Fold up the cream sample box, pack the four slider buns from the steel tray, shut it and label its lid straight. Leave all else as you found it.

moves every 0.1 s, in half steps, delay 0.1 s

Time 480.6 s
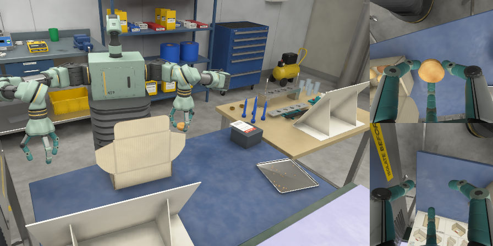C529 R377662468504598480598500519079t500452646i541524646m459524646e317617518 L505660535500600499568500573050t500533647i528483647m471483647e549623586

hold
hold
hold
hold
hold
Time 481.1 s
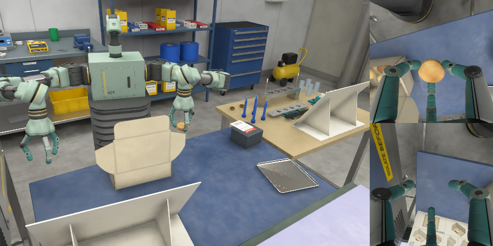C529 R377662468504598480598500519079t500452646i541524646m459524646e317617518 L505660535500600499568500573050t500533647i528483647m471483647e549623586

hold
hold
hold
hold
hold
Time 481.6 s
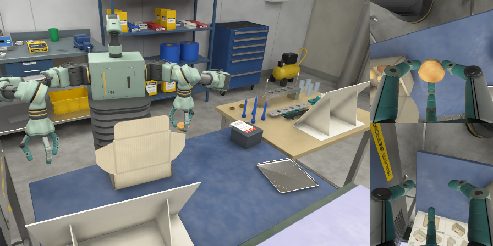C529 R377662468504598480598500519079t500452646i541524646m459524646e317617518 L505660535500600499568500573050t500533647i528483647m471483647e549623586

hold
hold
hold
hold
hold
